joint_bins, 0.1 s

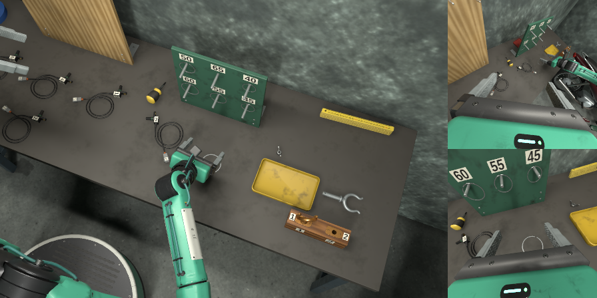R joints 6 54 -24 117 10 -53 -127, 600 -385 96, 83 -7 -56, -9 -100 1, 95. L joints 56 31 -30 120 -108 87 20, 562 78 393, 38 -67 -64, -76 -62 20, 110. Torso joints 680. Base. Camera 163 -624 1289, 35 14 -92, 37 -93 0

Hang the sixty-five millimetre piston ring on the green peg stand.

127 129 127 125 133 128 126 221 128 128 128 128 128 128 128 255 128 128 128 128
